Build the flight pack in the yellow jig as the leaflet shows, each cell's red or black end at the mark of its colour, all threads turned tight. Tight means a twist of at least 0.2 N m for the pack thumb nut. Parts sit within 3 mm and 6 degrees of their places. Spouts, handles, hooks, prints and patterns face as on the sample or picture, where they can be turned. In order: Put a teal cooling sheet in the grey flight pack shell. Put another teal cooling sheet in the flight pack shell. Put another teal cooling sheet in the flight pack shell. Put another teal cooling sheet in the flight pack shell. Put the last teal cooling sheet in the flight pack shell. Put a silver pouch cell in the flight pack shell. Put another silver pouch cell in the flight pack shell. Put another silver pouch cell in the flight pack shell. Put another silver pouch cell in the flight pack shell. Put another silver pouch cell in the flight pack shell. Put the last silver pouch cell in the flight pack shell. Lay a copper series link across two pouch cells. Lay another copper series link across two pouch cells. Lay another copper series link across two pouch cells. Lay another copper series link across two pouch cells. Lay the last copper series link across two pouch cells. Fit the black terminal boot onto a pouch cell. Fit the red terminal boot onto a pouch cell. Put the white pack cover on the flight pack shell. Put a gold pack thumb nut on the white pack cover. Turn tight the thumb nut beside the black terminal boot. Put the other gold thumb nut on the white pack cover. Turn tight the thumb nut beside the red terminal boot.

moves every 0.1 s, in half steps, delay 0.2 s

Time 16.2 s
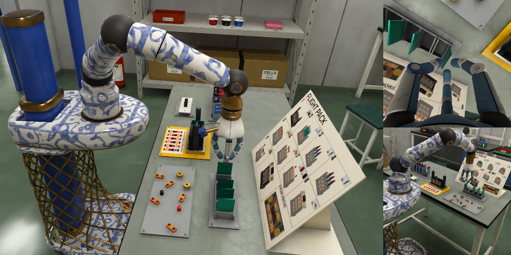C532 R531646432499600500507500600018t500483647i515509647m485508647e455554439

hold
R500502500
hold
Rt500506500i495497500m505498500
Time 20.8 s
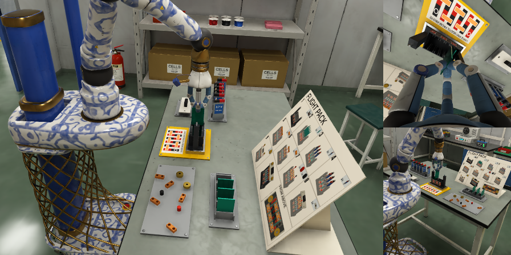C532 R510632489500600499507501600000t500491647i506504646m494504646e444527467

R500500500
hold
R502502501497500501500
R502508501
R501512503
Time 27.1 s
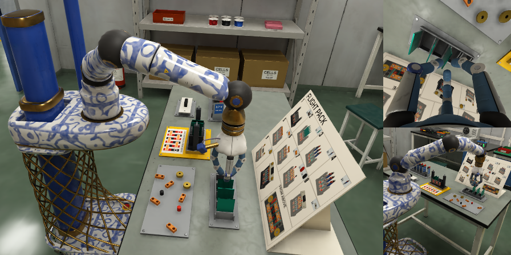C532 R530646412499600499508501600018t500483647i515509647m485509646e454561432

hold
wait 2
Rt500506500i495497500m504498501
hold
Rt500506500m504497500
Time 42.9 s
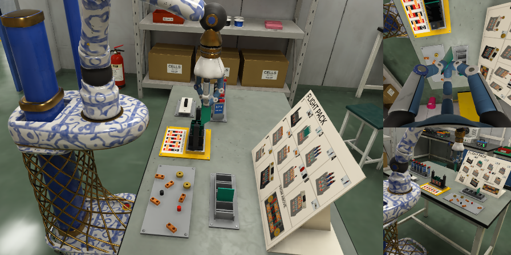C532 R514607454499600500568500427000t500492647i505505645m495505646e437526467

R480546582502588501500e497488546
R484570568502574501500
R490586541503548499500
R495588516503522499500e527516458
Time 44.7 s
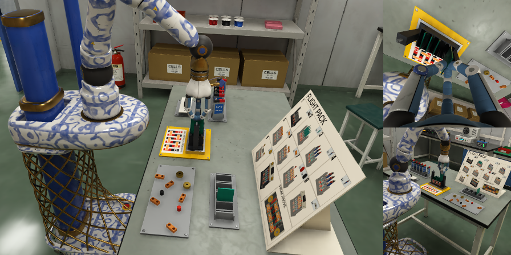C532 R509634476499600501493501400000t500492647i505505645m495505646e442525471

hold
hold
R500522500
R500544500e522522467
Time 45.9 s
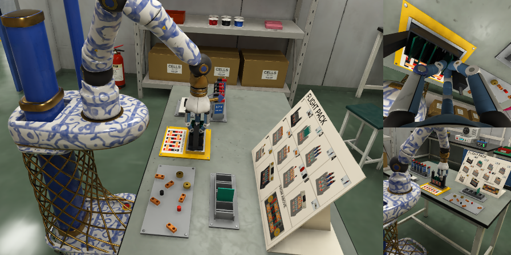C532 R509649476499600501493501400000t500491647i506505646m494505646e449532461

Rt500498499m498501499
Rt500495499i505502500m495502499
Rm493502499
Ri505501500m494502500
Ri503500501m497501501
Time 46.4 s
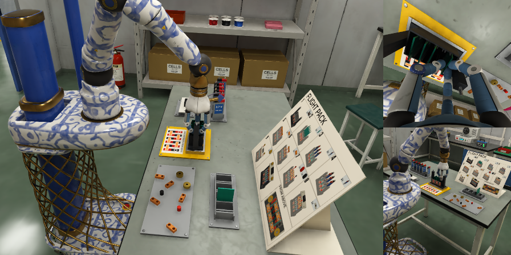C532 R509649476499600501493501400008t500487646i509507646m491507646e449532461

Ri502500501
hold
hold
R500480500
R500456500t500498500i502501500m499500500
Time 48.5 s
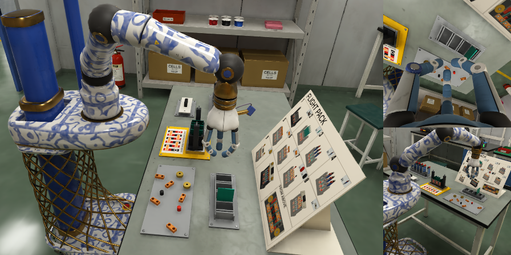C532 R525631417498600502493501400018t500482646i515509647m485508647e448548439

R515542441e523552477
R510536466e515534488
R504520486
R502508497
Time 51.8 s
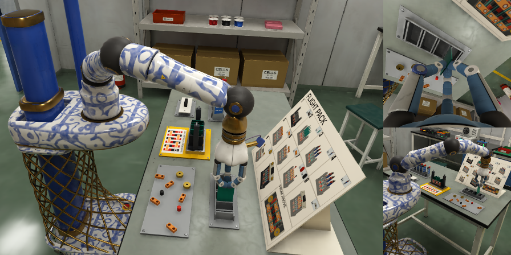C532 R529643401499600500493500400000t500491646i505504646m495504646e455565431

hold
hold
R495490518
R489476538
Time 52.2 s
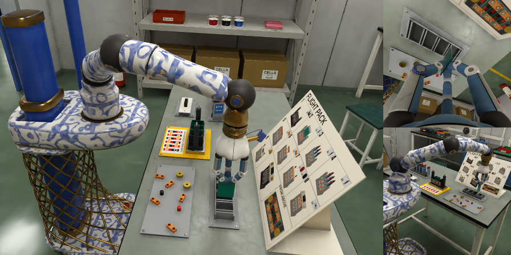C532 R529640401498600500493500400000t500491646i505504646m495504646e455564431

R484460564
R480452582
R476446595503500499500
R476444599
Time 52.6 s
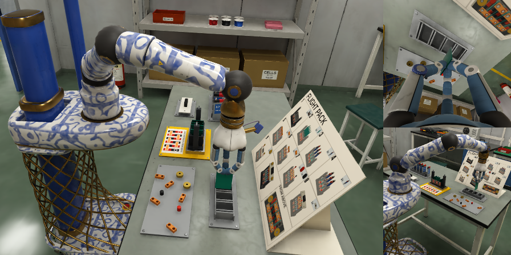C532 R528635408499600500493499400000t500491646i505504646m495504646e452558433

R475446601
R475450603
R474452605
R474454605504498501500
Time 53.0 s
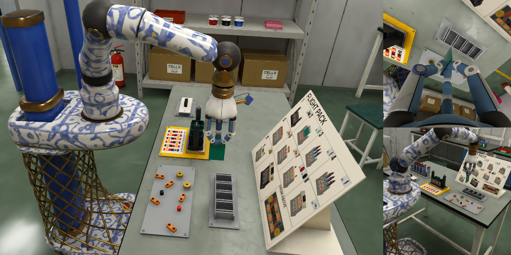C532 R522624428500600500493500400000t500491646i505504646m495504646e444544441

R473460607
R474466610e478456560
R473476611503500502500e481458562
R473490611
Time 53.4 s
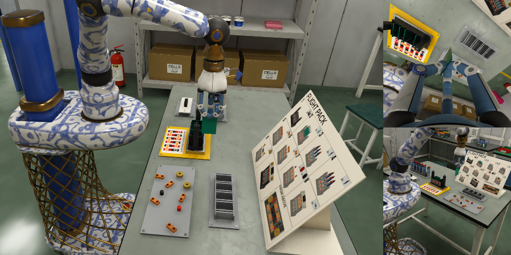C532 R517615450500600501493501400000t500491646i505504646m495504646e437533452

R476518602
R479548587
R488576554504500501500
R495590523
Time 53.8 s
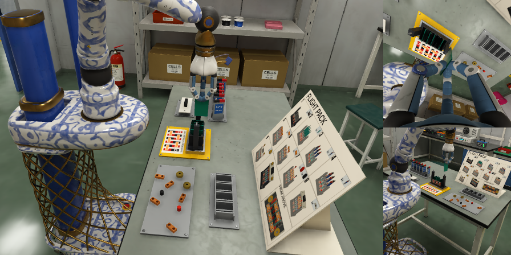C532 R511613472499600501493501400000t500491646i505504646m495504646e434526464

R501578506
R501552503
R499524502
hold
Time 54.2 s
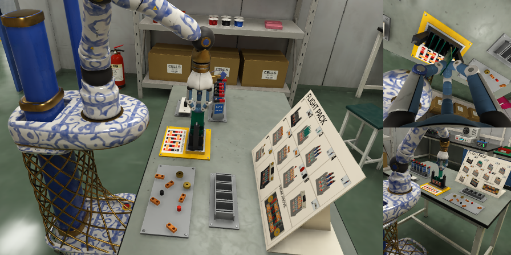C532 R510630480499600503493503400000t500491646i505504646m495504646e440528462

hold
hold
R501500498
R501504498500502500500
R501512498
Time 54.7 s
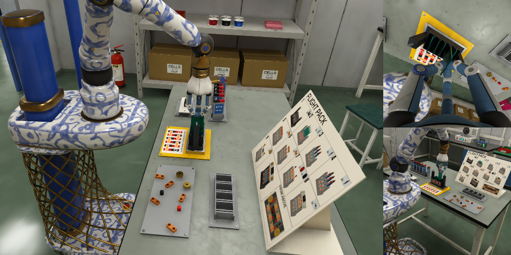C532 R509633480499600503493503400000t500491646i505504646m495504646e441529461

R500518500
R500514500
hold
hold
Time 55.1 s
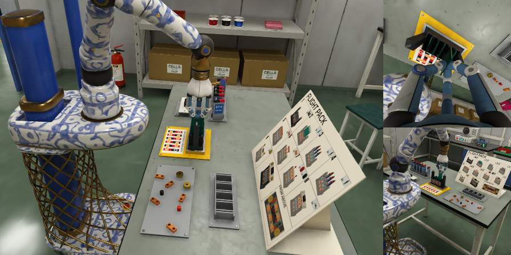C532 R510635480499600503493503400000t500491646i505504646m495504646e443530460

hold
R500520500
R500538500
R500548500
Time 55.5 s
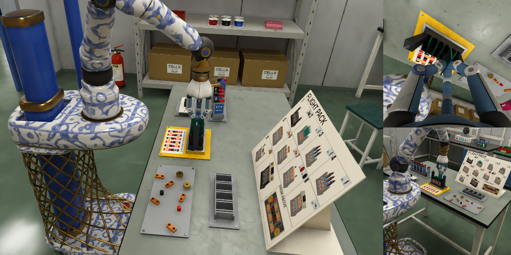C532 R510636480499600503493503400000t500491646i505504646m495504646e443530460

R500544500
R500532500
R500518500t500512493i486491490m514491490
Rt500504498i495497497m505497497
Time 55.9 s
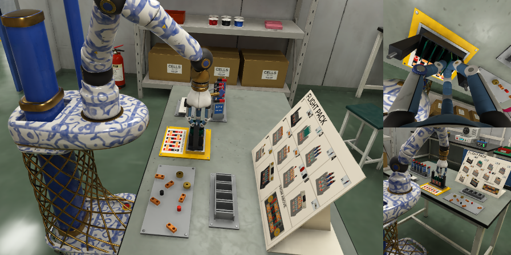C532 R509646480499600503493503400000t500491646i505504646m495504646e448533457

Rt500499500i501500500m499500500
R502500501t500499500i501501500m499501500
Rt500499500i501501500m499501500
Rt500498499i502501499m498501499
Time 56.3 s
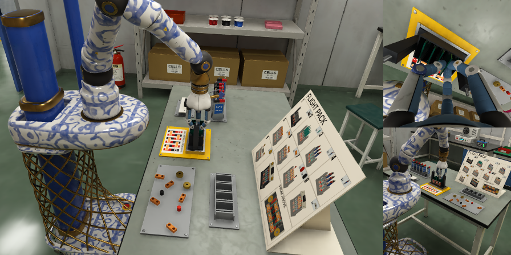C532 R510647480499600503493503400002t500489647i507505646m493505646e449534457

Rt500495500i505502500m495502500
Rt500494500i505502500
Rt500494501i506502501m495502501
Rt500494501
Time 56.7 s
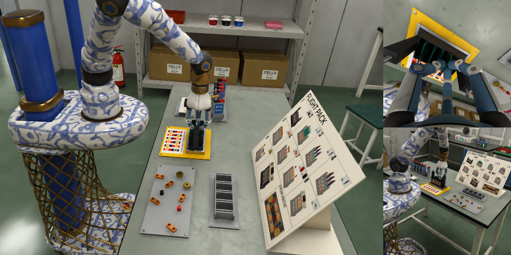C532 R510647480499600503493503400007t500487646i509506646m491506646e449534457

R500500500t500494502i504503501m497502501
Rt500493502m497502501
Rt500493503i503503502m497503502
Rt500492503i503503502
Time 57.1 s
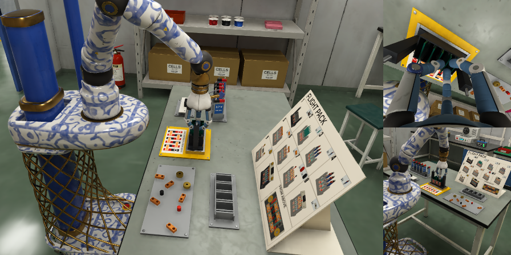C532 R510647480499600503493503400012t500486645i513506646m488506646e449534457

Rm497503501
Ri502504501m497504501
Rt500492504
Rt500491504i502504502
Rt500488504i505506502m496506502
R499490502t500481503i510509501m490509501
R499472502500498500500t500472502i517514500m484513500
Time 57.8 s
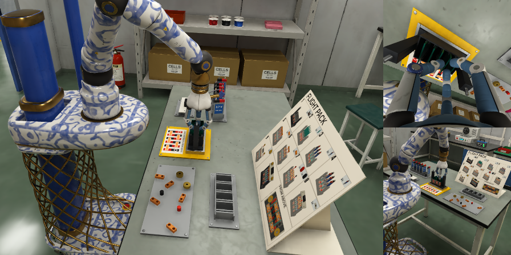C532 R510647480499600503493503400014t500485645i514507646m486507646e449534457

R505452510501478498500t500466500i522517499m478516499
R514440526503448499500t500481499i517510499m482510499
R519442536506424502500t500497499i509503500m491504500
R523454541505410503500t500506500i502499500m498499500
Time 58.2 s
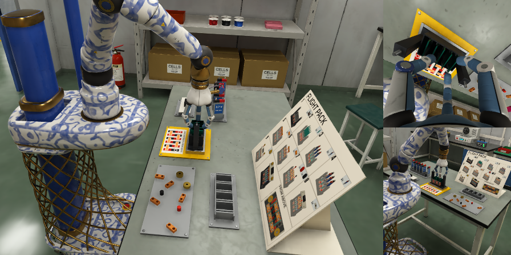C532 R510641481499600503499503400054t500460648i528518647m473518647e446533458

R525468545505404503500
R526474548507404504500
R524480547506406506500i499499500
R525482545504404505500
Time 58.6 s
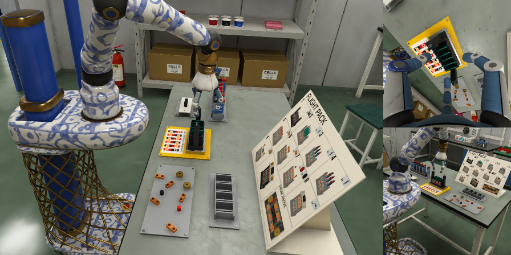C532 R515631489495600505556507418068t500458647i536521646m464521646e450537453

R526486548501404506500
R526488548501404506500
R524492547501406506500
R524494547498406506500
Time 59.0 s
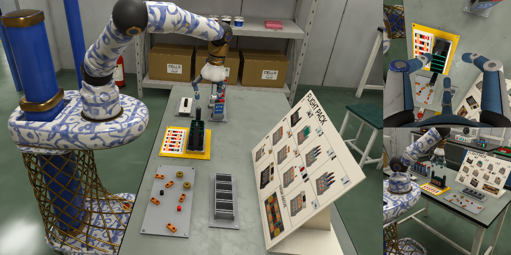C532 R520628499488599502596513473066t500459647i536521646m464520646e462546452

R523496549497404505500
R523498549497404505500
R523500546497406505500
R523504549495406504500
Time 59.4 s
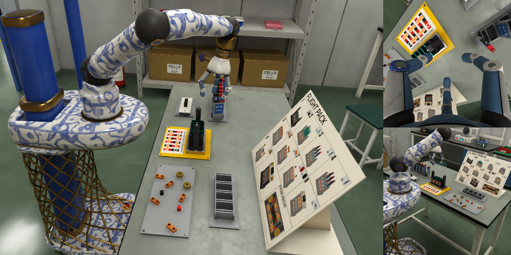C532 R525626509484598492590518540066t500459647i535521646m464520646e475553458

R523508549493406503500
R521512548494404501500e534526539
R521520545494408501500e528528530
R520530539493416500500
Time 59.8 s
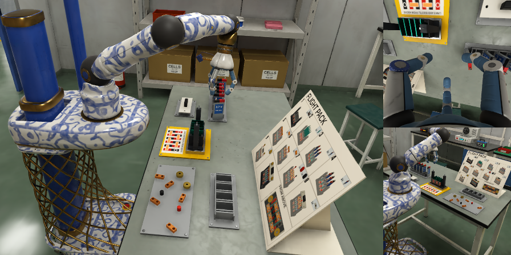C532 R530627518490597480543523587066t500459647i535521646m464520646e484559468

R514534530494438498500
R508536517498462499500
R503526507501482498500
hold
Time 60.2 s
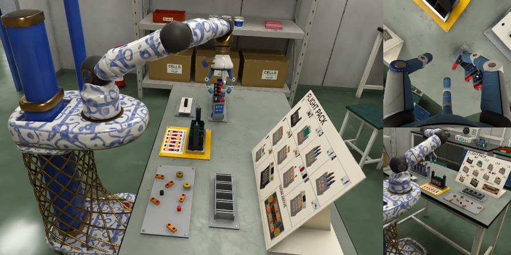C532 R534633527503596473487527595066t500459647i535521646m464520646e490564474

hold
hold
R501504498500502500500
R501512498
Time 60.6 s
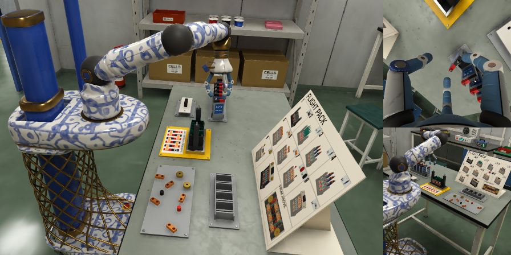C532 R535636528506596474480527594066t500459647i535521646m464520646e490565473

R501528498
R498536499
R498530499
R500516500
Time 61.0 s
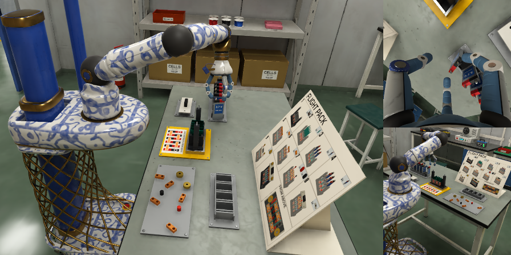C532 R535639527506596474481527594066t500459647i535521646m464520646e491567473

R500506500
R500502500
Rt500503500i498499500m502499500
Rt500505500i493496500m507496500
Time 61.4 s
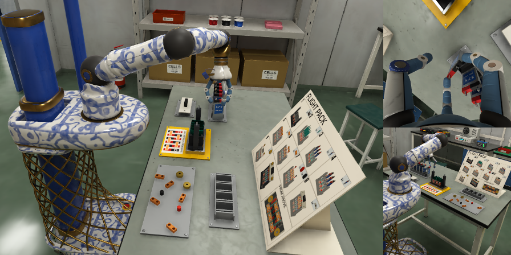C532 R535643527506596474481527594066t500459647i535521646m464520646e492568473

Rt500505500i492495500m509495500
Rt500505500i496498500m504498500
Rt500505500i496498500
Rt500501500i498499500m502499500
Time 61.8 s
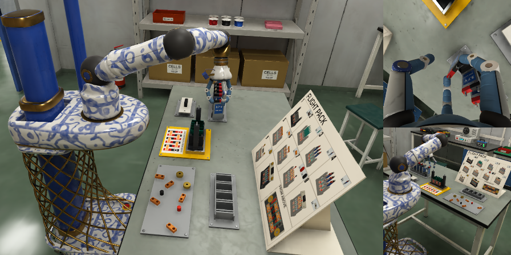C532 R535643527506596474481527594055t500464647i530517647m470517647e492568473

Rt500503498i493497498m507497498
Rt500506498i490494497m511494497
Rt500507498i488494496m512494496
hold
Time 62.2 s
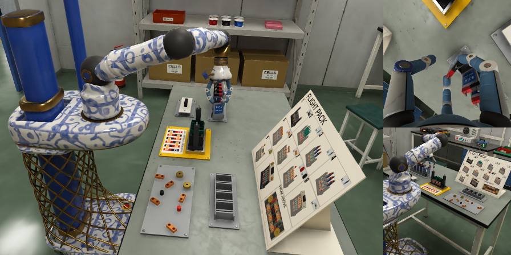C532 R535643527506596474481527594051t500467646i529516647m470516646e492568473

hold
hold
hold
R499494502
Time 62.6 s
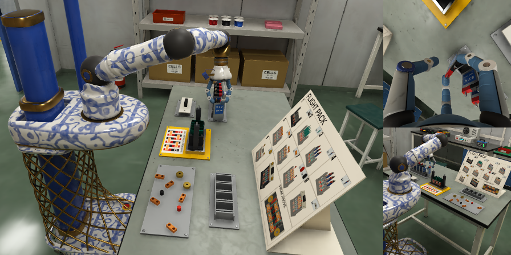C532 R535643527506596474481527594044t500473645i529513646m471513646e492568473

R499488504
R499472504
R499460502
R498454499
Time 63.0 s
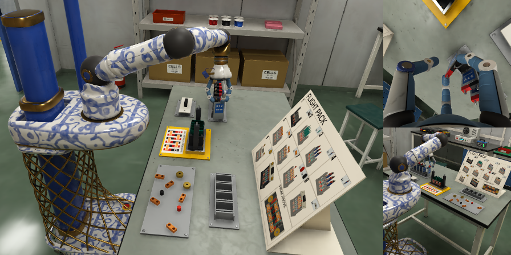C532 R535642528506596474481527594044t500473645i529513646m471513646e492568473

R498456499
R499472502
R500488500
hold
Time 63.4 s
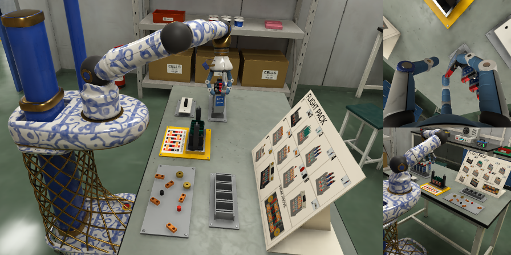C532 R534633528506596474481527594044t500473645i529513646m471513646e490564474

hold
hold
hold
hold
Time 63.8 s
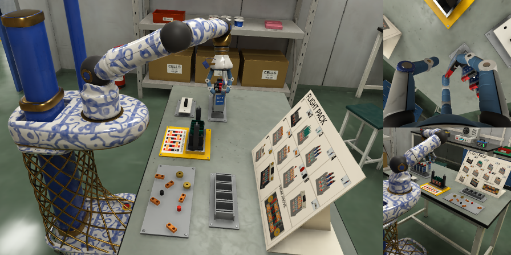C532 R535632528506596474481527594044t500473645i529513646m471513646e489563474

hold
hold
R498490496
R495478492500502500500
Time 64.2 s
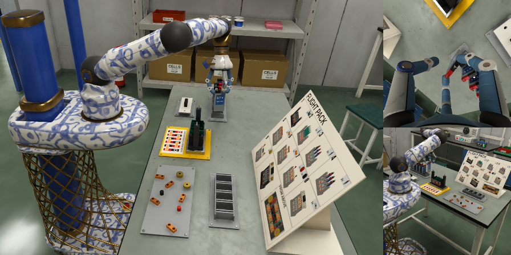C532 R535632528506596474481527594044t500473645i529513646m471513646e489563474

R489462483500504500500e488486485
R483450472500506500500
R475438455499508502500
R468430443499510502500
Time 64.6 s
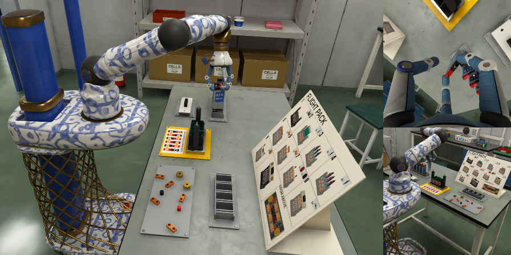C532 R533627525505596474483527595044t500473645i529513646m471513646e488562473

R462432434500512500500
R457438427500514500500e432452453
R454448420499516502500e421448456
R452458416499516502500
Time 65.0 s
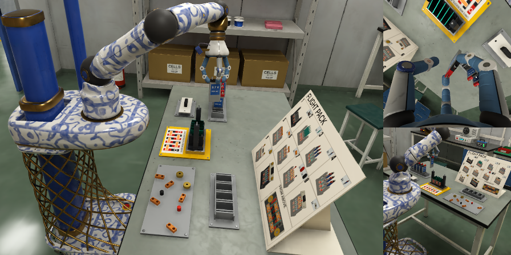C532 R526613513503596474490526596044t500473645i529513646m471513646e479554464

R454480417499516502500
R455502418499516502500
R462528430499514502500
R470546444499510502500
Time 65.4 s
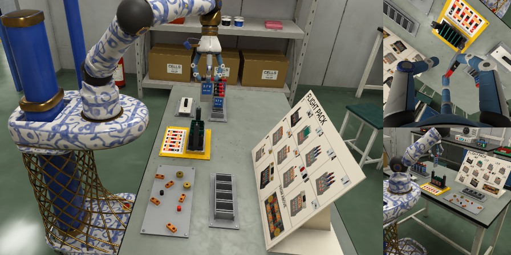C532 R517607496500596474501526596044t500473645i529513646m471513646e463545453

R481556464501508503500e486520467
R486556477e499522476
R493544488e504516486
R497530498
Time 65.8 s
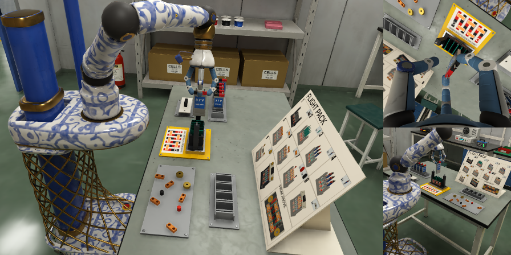C532 R511616485497596474507526596044t500473645i529513646m471513646e455547445

R500514500
R500504500
hold
hold
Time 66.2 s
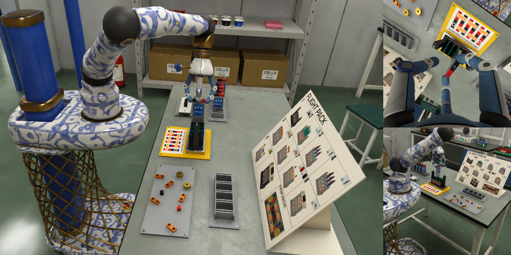C532 R510622484497596474507527596044t500473645i529513646m471513646e456549443

R502504501500502500500
R501510503
R501516503
R499518504
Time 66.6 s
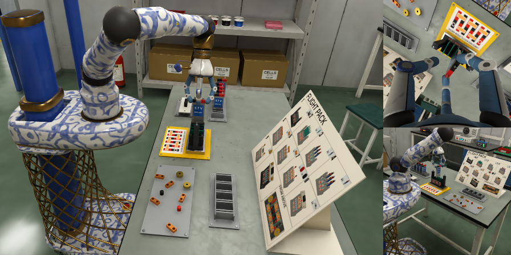C532 R510623484497596474508527596044t500473645i529513646m471513646e456549443

R501516503
R501516503
R499518502
R499520502
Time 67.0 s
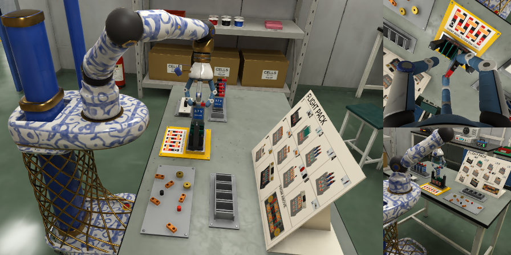C532 R510626485497596473508527596044t500473645i529513646m471513646e457550443

R500512500
hold
hold
hold
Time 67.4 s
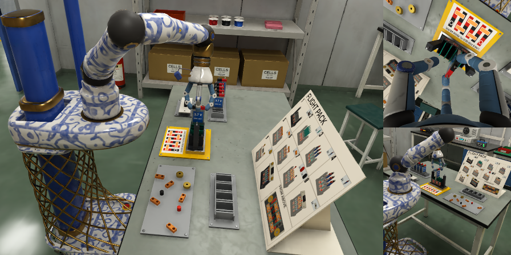C532 R510630485497596474508527596044t500473645i529513646m471513646e459552443

hold
R500522500491500499500
R500544500483500501500e536508521
R501554503479500503500e546512528
R500550500480500501500e544514528
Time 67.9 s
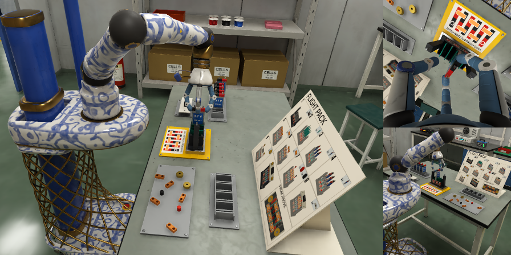C532 R510633485497595470508531595044t500473645i529513646m471513646e460551443

R500534500487500501500
R500518500
Rt500496501i494500499m506500499
Rt500488501i503506500m497505500
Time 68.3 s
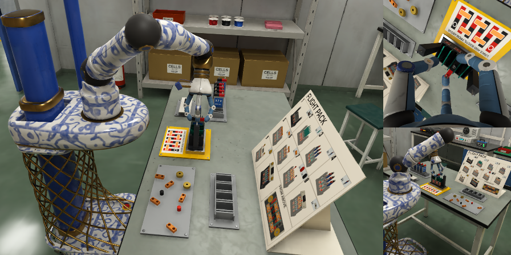C532 R510642485496591459507541591044t500473645i529513646m471513646e468554449

R500500500t500483502i509509501m491509501
Ri510510501m490510501
Rt500492501i508507500
Ri504503500m496503500
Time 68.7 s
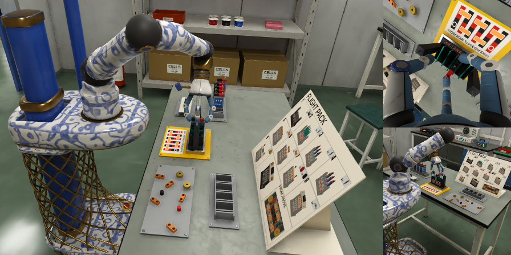C532 R510642485496591459508541591061t500460646i533518647m466518646e469555449

hold
hold
hold
hold
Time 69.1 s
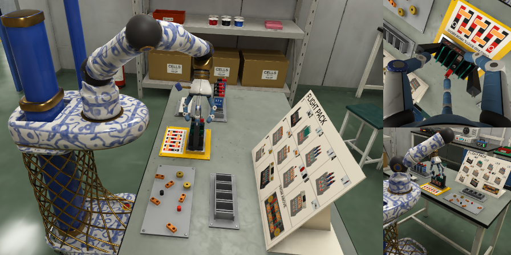C532 R510642485496591459508541591074t500456647i539523647m461523647e469555449

hold
Rm501500500
hold
hold
